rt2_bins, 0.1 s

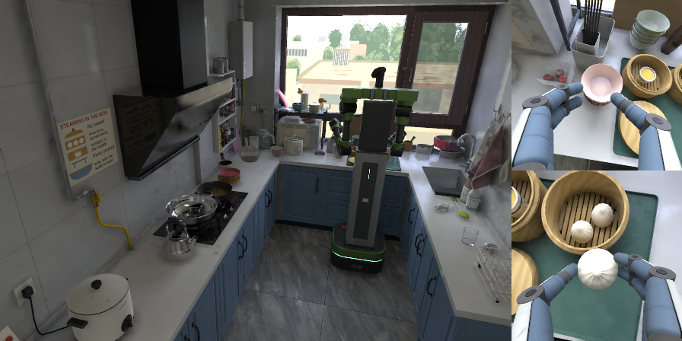R 554 -208 338, 43 9 -90, 22 -98 0, 51, tips 0 -34 145, 12 32 146, -12 36 147. L 497 268 465, 69 5 -72, 7 -100 0, 40, tips 0 29 146, 12 -28 147, -12 -28 147. Base. Camera -2898 259 1437, 90 23 -38, 25 -97 0

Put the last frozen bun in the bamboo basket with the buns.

0 145 137 128 128 129 141 181 128 128 128 128 128 128 128 128 128 128 128 128 128 128 128 174 128 128 128 128 128 128 128 128 128 128 128 128
